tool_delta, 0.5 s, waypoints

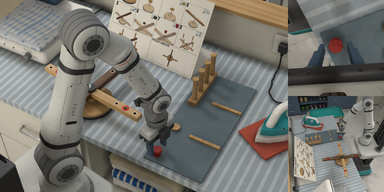R 17 1217 994, 1 100 0, 71 -1 70, 49. Camera 1261, -1 70 71, 100 2 0

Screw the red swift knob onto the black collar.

R500500515500500500500
